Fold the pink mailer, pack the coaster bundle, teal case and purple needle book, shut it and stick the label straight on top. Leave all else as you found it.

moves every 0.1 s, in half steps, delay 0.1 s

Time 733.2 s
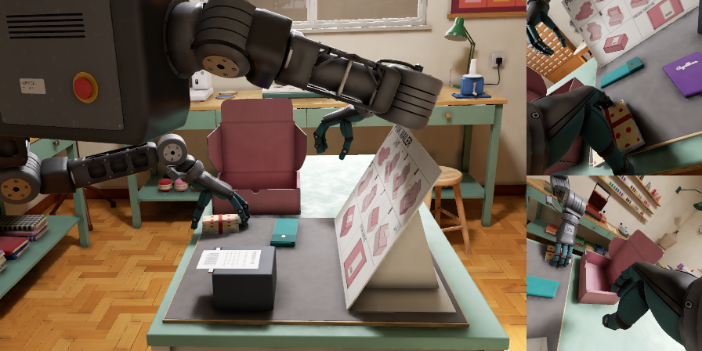C518 R543593584485598509416482552046t515517625i521578625m504577625r488578622e565541482 L471631558500600500401500486096t515517620i521390622m504389623r487389619e360589535

Lt500489504i500512504m500513502r500513502
Lt500489504i500512503
Lt500491502i500509501m500511501r500513501
Lt500494501i500506500m500513501r500506500
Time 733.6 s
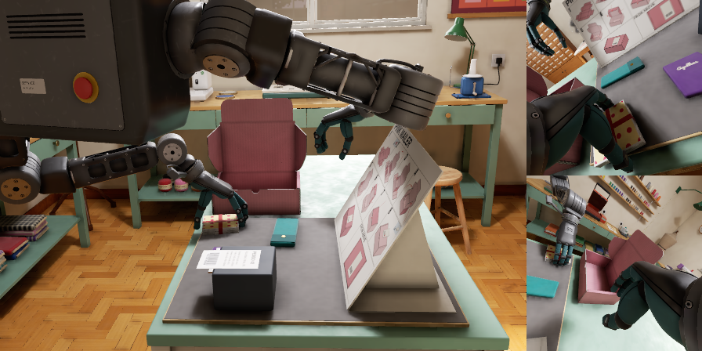C518 R543593584485598509416482552046t515517625i521578625m504577625r488578622e565541482 L471630558501600500401501486095t515509624i521400625m504397624r487400621e359589535

Lt500506498i500501500m500502500r500501500
Lt500499500i500503501m500501501r500501500
Lt499491502i500506502r500502500
Lt500481504i500515500m500509500r500503501
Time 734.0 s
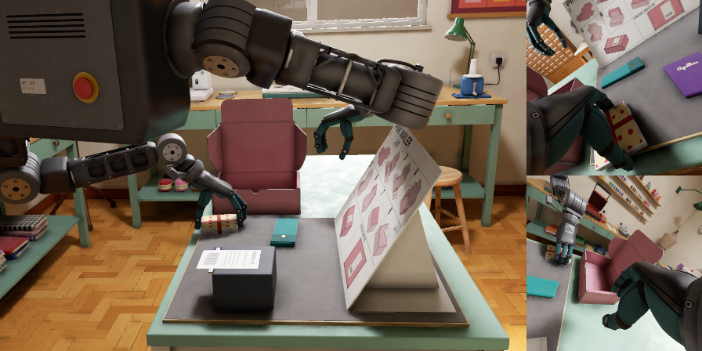C518 R543593584485598509416482552046t515517625i521578625m504577625r488578622e565541482 L471630558501600500401501486092t515510623i521403625m504402625r487403621e359589535

Lm500510500r500503501
Lr500504501
Lm500506500r500502500
Li499512501
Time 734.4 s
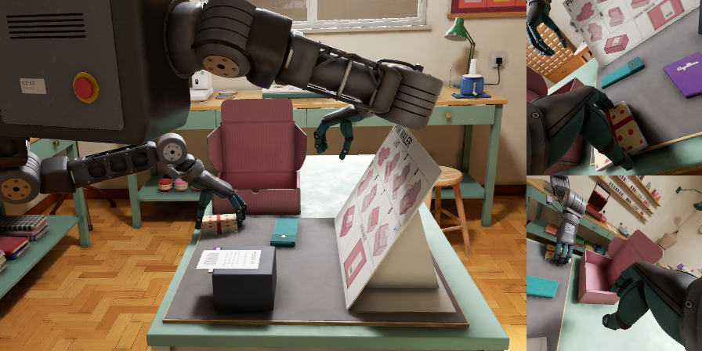C518 R543593584485598509416482552046t515517625i521578625m504577625r488578622e565541482 L471630558500600500401500486088t515508624i521406625m504405625r487404622e360589535

hold
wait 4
L498476499
L500446500
L506420506
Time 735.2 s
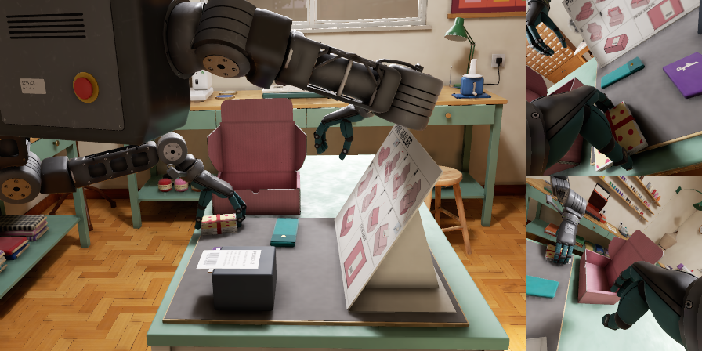C518 R543593584485598509416482552046t515517625i521578625m504577625r488578622e565541482 L471629558500600500401500486088t515508624i521406625m504405625r487404622e360589536

L512414512
L519416523500502500500
L527428536
L544456558500504500500
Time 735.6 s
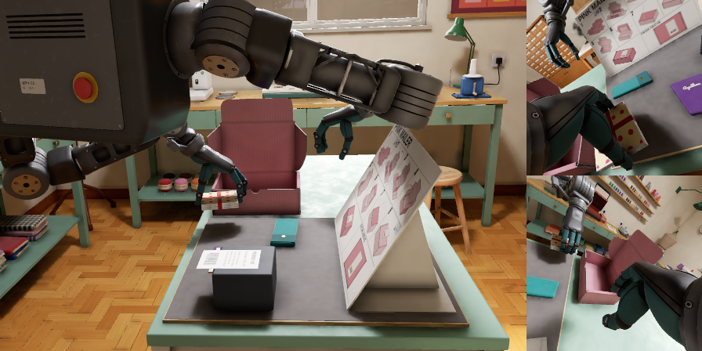C518 R543593584485598509416482552046t515517625i521578625m504577625r488578622e565541482 L473612560500600500401500486088t515508624i521406625m504405625r487404622e364588541

L558484573500504500500
L565498582500506500500e563470555
L564500584e557458563
L557500587501504498500
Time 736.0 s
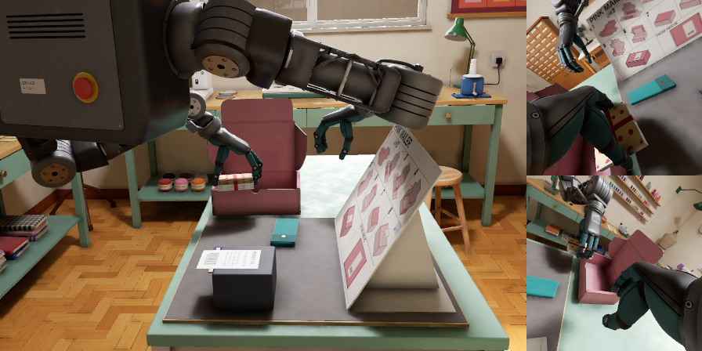C518 R543593584485598509416483552046t515517625i521578625m504577625r488578622e565541482 L483607574500600500401500490088t515508624i521406625m504405625r487404622e376584551

L552502588501504498500
L535512588
L519522584
L505546557
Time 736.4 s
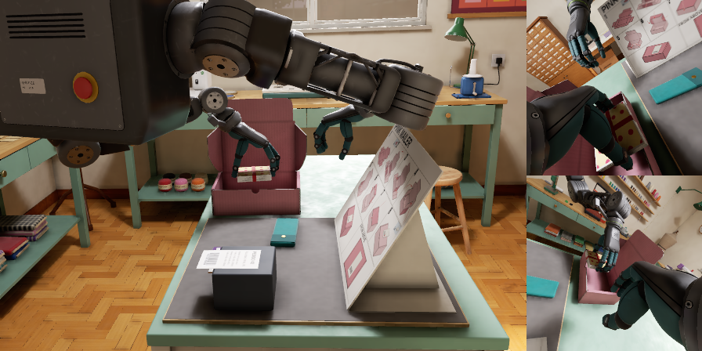C518 R543593584485598509416483552046t515517625i521578625m504577625r488578622e565541482 L494608593500600500400500493088t515508624i521406625m504405625r487404622e387575561

L500570523
L499586502
L499586497
L500568500
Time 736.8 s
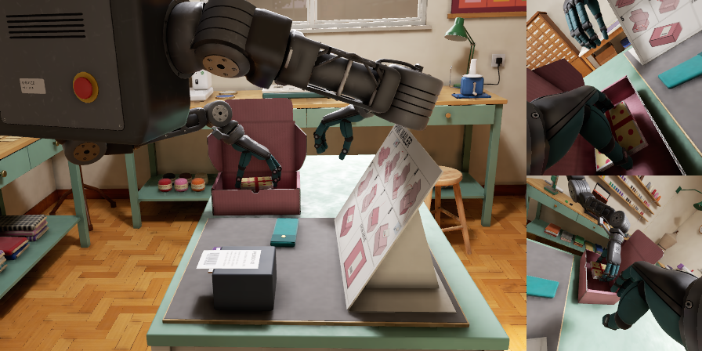C518 R543594584485598509416483552046t515517625i521578625m504577625r488578622e565541482 L494621600500600500400500492088t515508624i521406625m504405625r487404622e390575560

L498550499
L498526499
L500510500
L500502500t501484503i500513501r500502500
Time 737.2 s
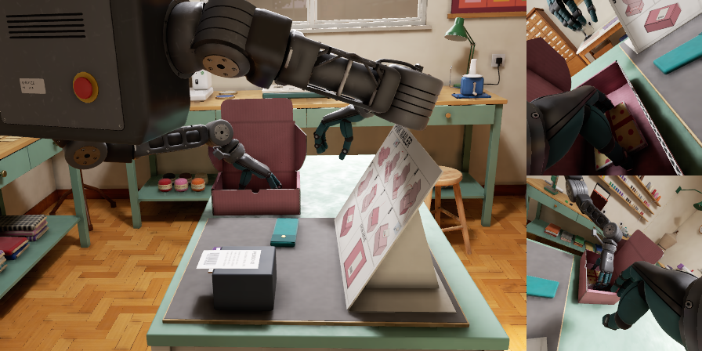C518 R543593584485598509416482552046t515517625i521578625m504577625r488578622e565541482 L494632600500600500400500492088t515508624i521406625m504405625r487404622e391576558

hold
L500500500
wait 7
Lt499484503i500511501r500502500
Lt500493502i500505501m500502501r500501500
L500502500t500501500i500499500m500499500r500499500
Lt500502500i500498500m500497500r500497500
Lt500503499i500496500m500495500r500495500
Lt500507496i500489498m500486499r500490499
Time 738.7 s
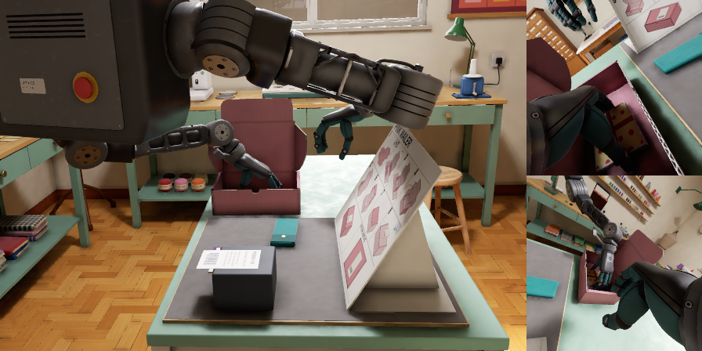C518 R543593584485598509416482552046t515517625i521578625m504577625r488578622e565541482 L494632600500600500400500492092t515511623i521405625m504405625r487404622e391576558

Lt500508496i500488498m500484499r500491499
Lt500502499m500485498r500492499
Lt500498502m500492499
Lt500496502i500501500m500501500
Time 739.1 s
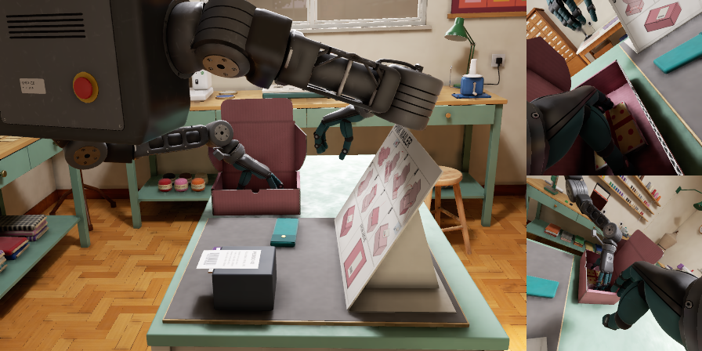C518 R543593584485598509416482552046t515517625i521578625m504577625r488578622e565541482 L494632600500600500400500492096t515518620i521392623m504389624r487393621e391577558

Lm500505501
hold
hold
hold
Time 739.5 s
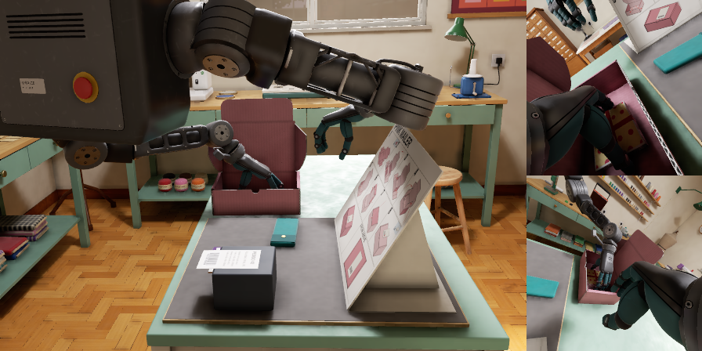C518 R543593584485598509416482552046t515517625i521578625m504577625r488578622e565541482 L494632600500600500400500492096t515514622i521393623m504391624r487392621e391576558

Lm500501500
L500494500
L500488500
L500466500
L500438500
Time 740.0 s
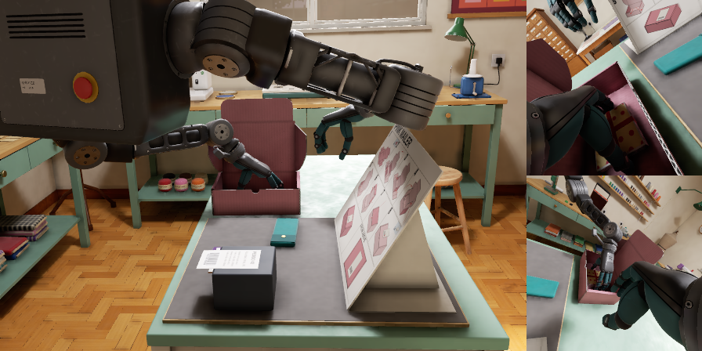C518 R543593584485598509416482552046t515517625i521578625m504577625r488578622e565541482 L494631600500600500400500492096t515514622i521393623m504392624r487392621e391576558

L500412500
L499402497
L499414476
L498440442t500499500m500501500
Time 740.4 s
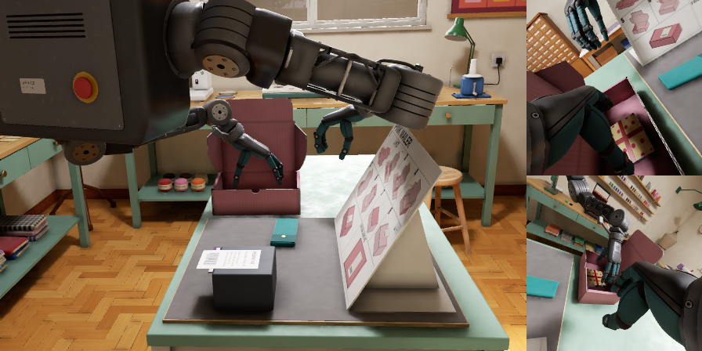C518 R543593584485598509416482552046t515517625i521578625m504577625r488578622e565541482 L494615600500600501400500492096t515514622i521393623m504392624r487392621e389574561

L501468414499502502500t500489502i500510502m500512501r500511501
L507486401499504502500
L522494399500508500500m500511501r500512501
L536502400498510499500t499493501i500507500m500505500
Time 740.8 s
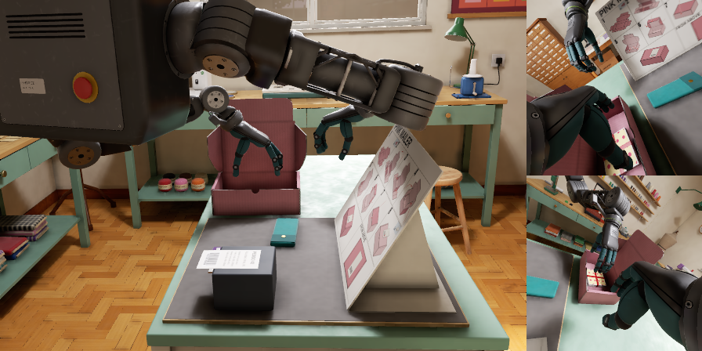C518 R543594584485598509416482552046t515517625i521578625m504577625r488578622e565541482 L495606585500600501400500493090t516506624i521401625m504401625r487400621e387577559

L545506401498512499500i500502500m500501500r500504500
L546508402500514500500t500490501i499505501m500501500
L542514409500512500500t500497500i500502500m500501500
L537526417500510500500t500493501i500506501m500503500e528504477
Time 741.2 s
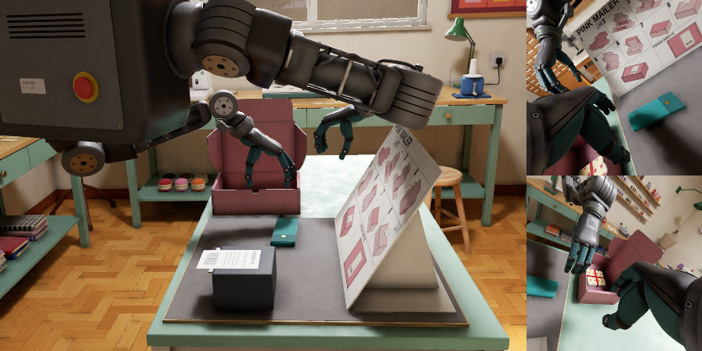C518 R543593584485598509416483552046t515517625i521578625m504577625r488578622e565541482 L503607564500600500400500502078t515499625i521406625m504405625r487406622e393580553

L533540424500508500500t500499500i500501500m500501500e520498494
L531546427500508500500t500503500i500498500m500501500e518488509
L521538450500506500500t500505499e513486513
L510518476
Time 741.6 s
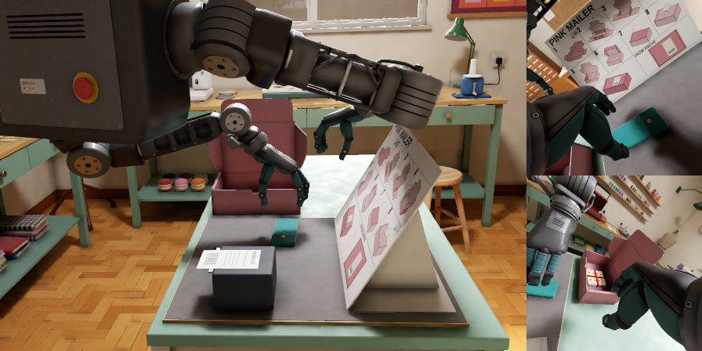C518 R543594584485598509416483552046t515517625i521578625m504577625r488578622e565542482 L511614548500600501400500508072t515495625i521409626m504407625r487406622e398579551

hold
hold
L499502502
L497522501
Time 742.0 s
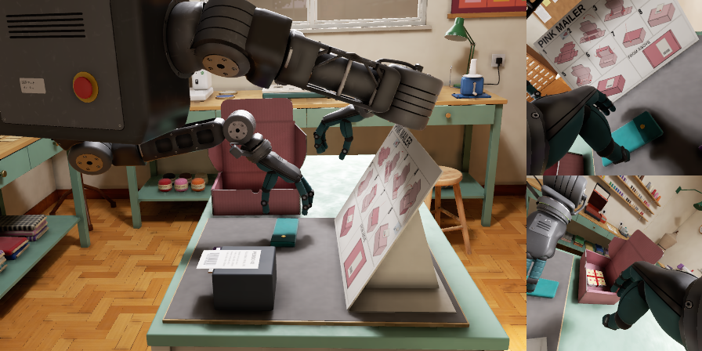C518 R543593584485598509416482552046t515517625i521578625m504577625r488578622e565541482 L512616545500600501400500509077t515499624i521407626m504407625r487406622e399578552

L497544501
L496550500
L498544499
L500538500
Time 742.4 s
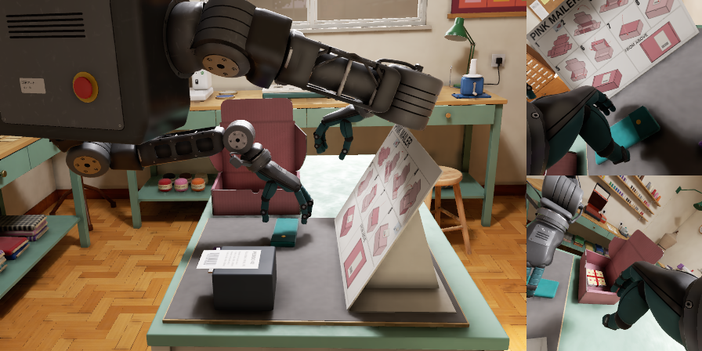C518 R543594584485598509416482552046t515517625i521578625m504577625r488578622e565541482 L512623545500600500400500509077t515499624i521407626m504407625r487406622e398580550

L500534500
L500520500
hold
hold
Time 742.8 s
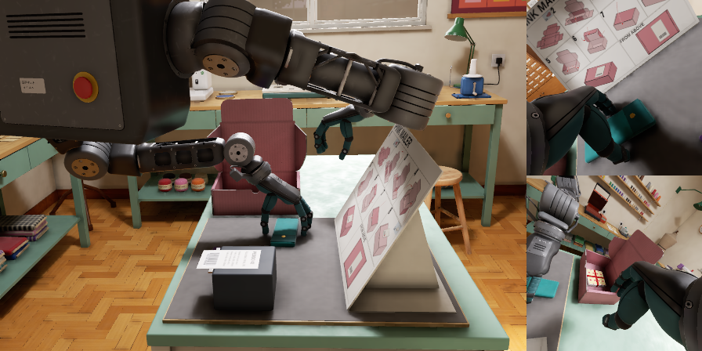C518 R543593584485598509416482552046t515517625i521578625m504577625r488578622e565541482 L511630545500600500400500509077t515499624i521407626m504407625r487406622e398581549

Lt500493500i500504500m500506500r500506500
Lt500487500i500510500m500512500r500512500
Lt500487500i500511500m500512500r500512500
Lt500489500i500510500m500512500r500512500
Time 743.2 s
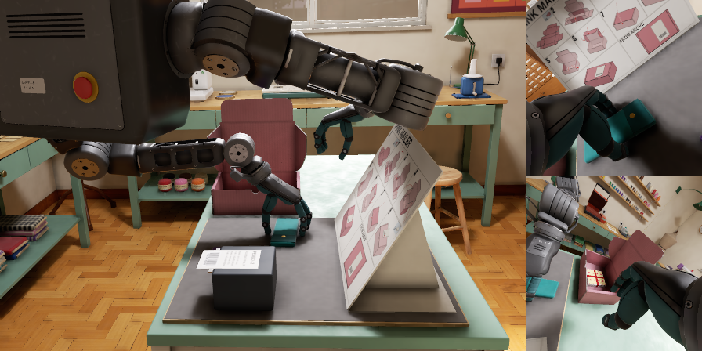C518 R543593584485598509416482552046t515517625i521578625m504577625r488578622e565541482 L512630545500600500400500509061t515491624i521413626m504415625r487414622e398581548

Lt500499500i500511500m500504500r500511500
Lt500499500i500500499m500500499r501500500
Lt500491499i500501499m500500499r501500500
Lt500482498i500502499m500502499r500501500
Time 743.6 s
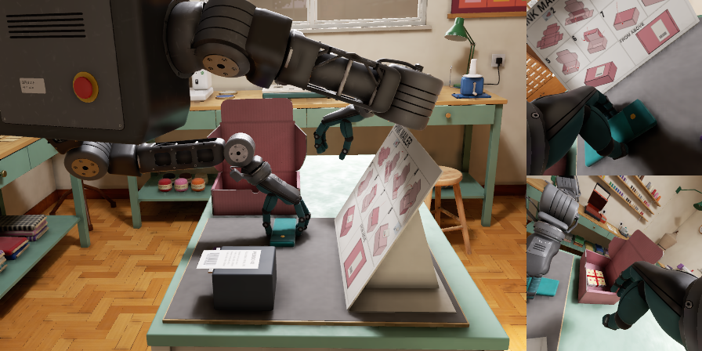C518 R543593584485598509416482552046t515517625i521578625m504577625r488578622e565541482 L512630545500600500400500509056t515491624i521420625m504420625r487421622e398581549

Lt500482498i500506500m500504500r500501500
Lt500483498i500509499m500507499
Lm500508499r500502499
hold
Lm500507499
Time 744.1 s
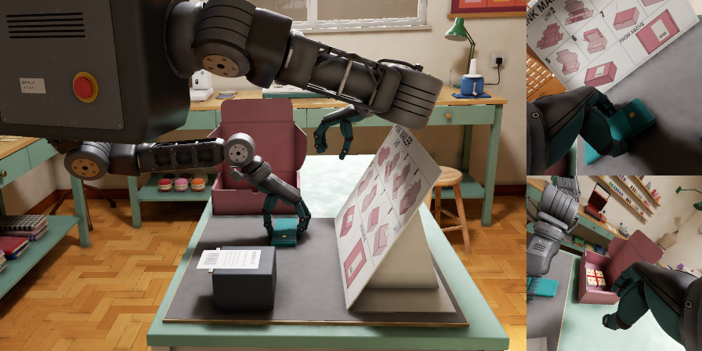C518 R543593584485598509416482552046t515517625i521578625m504577625r488578622e565541482 L512630545500600500400500509053t516487624i521419625m504419625r487419622e398581548

Lt499483498
hold
hold
hold
hold
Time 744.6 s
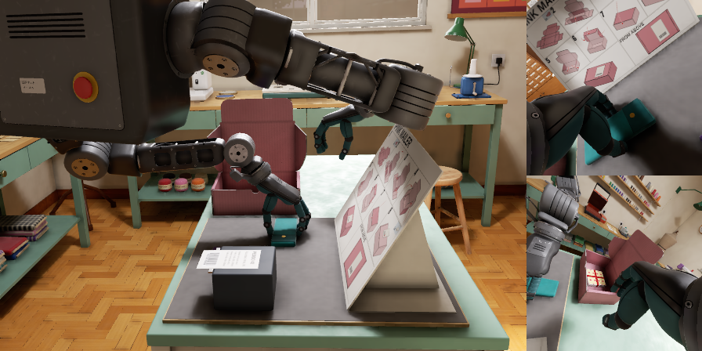C518 R543593584485598509416482552046t515517625i521578625m504577625r488578622e565541482 L512630545500600500400500509053t515487624i521419625m504419625r487419621e398581548

L500470500
L498442503
L493426524500492500500
L484428544500482500500
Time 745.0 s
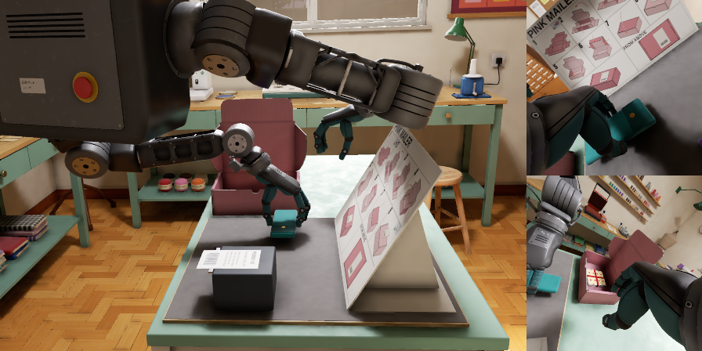C518 R543593584485598509416482552046t515517625i521578625m504577625r488578622e565541482 L511622545500600501400500509053t515487624i521419625m504419625r487419621e397580550

L475430560500474500500
L473434568500470500500
L478454559499468502500
L484478544500464500500
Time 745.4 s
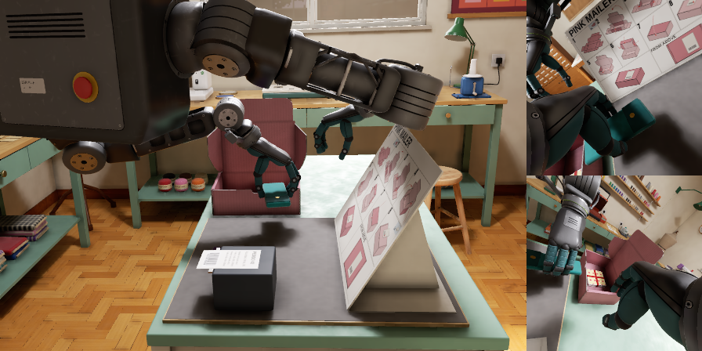C518 R543593584485598509416482552046t515517625i521578625m504577625r488578622e565541482 L506608558500600500401501490053t515487624i521419625m504419625r487419621e394578554

L490496531500462500500
L489500529500462500500
L491500530500464500500
L491500530502462501500
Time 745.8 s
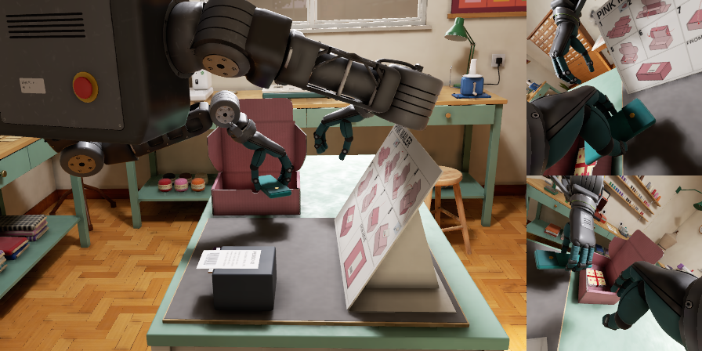C518 R543594584485598509416482552046t515517625i521578625m504577625r488578622e565541482 L504607565501600500407500464053t515487624i521419625m504419625r487419621e392580553

L490500527502462501500
L490500527500462500500
L490500527500464500500e507502493
L491500530502462501500e510500495
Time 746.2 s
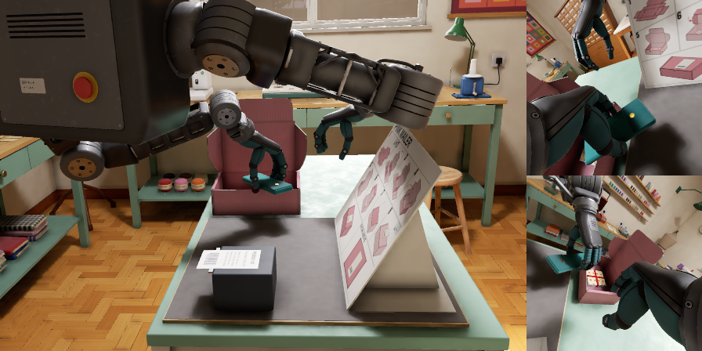C518 R543593584485598509416482552046t515517625i521578625m504577625r488578622e565541482 L501607570500600500420500440053t515487624i521419625m504419625r487419621e393581550

L491500530502462501500
L492500528500462500500
L490500527500464500500e512494503
L489500529500464500500e510486518
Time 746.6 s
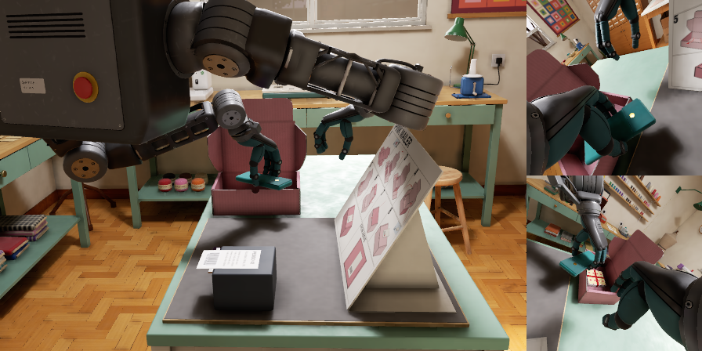C518 R543594584485598509416482552046t515517625i521578625m504577625r488578622e565541482 L500607576500600500439500421053t515487624i521419625m504419625r487419621e396582548

L490498531502462501500e512482526
L491498530502462501500e515480526
L492500528500462500500e516478524
L491500530500462500500e517478522
